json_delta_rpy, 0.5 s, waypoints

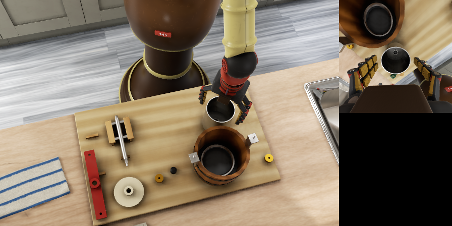R 500 240 1051, 0 -1 -100, -27 -96 1, 112. Base. Camera 1034 135 2141, -41 -4 -91, -18 98 4

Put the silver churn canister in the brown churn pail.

{"arm": {"position": {"x": -0.8, "y": -1.4, "z": -7.0}, "rotation": {"roll": 0.4, "pitch": 0.0, "yaw": 0.0}, "grip": 0.60}, "base": {"forward": 0.0, "left": 0.1, "turn_left": 0.0}}
